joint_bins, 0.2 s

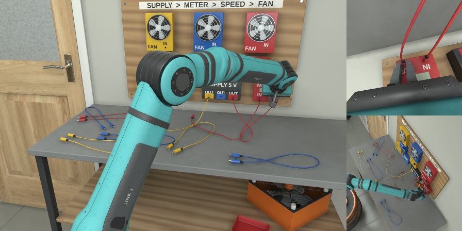R joints 16 26 78 42 43 -61, 1029 -165 101, 69 28 -66, -38 93 0, 12. Camera -181 -471 499, 76 53 -37, 57 -82 -2

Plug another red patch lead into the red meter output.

127 130 126 127 128 130 0
